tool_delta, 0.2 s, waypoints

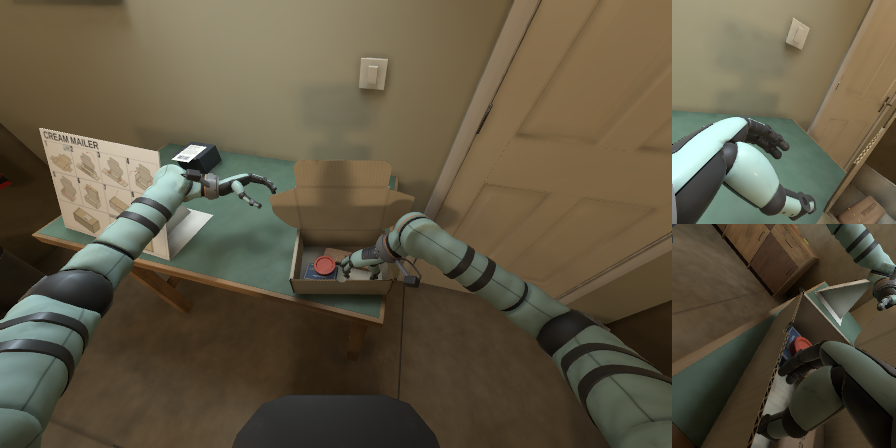R 62 518 285, -1 100 1, -98 -1 18, 50, tips 13 8 104, 18 71 106, 3 71 105. L -188 396 452, 84 41 -35, -39 0 -92, 54, tips 12 -6 105, 18 -73 105, 3 -73 105. Base. Head 0 40. Camera 554, 0 75 67, 100 0 0

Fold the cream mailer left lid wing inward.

R500499509500500500502t500498500i500501500m500501500 L507490512501499500501t500500500i500500500m500500500 B500500500
